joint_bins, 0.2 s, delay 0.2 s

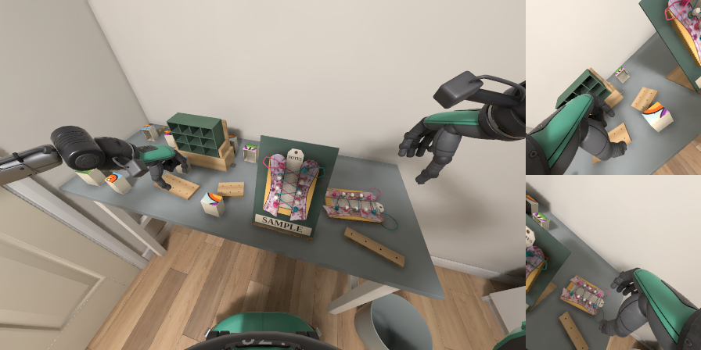R joints 125 94 -100 140 73 -84 56, 382 -305 299, 0 -1 -100, 98 -18 0, 63, tips 15 8 124, 21 85 125, 4 86 125, -13 86 122, -27 88 109. L joints 77 83 -81 124 69 -44 22, 467 251 168, 9 -4 -100, -90 43 -9, 33, tips 15 -13 124, 15 -80 125, 6 -43 75, -10 -40 67, -21 -39 60. Torso joints 282. Base. Head 0 41. Camera 121 0 538, 69 0 -72, 0 -100 0

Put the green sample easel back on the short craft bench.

done
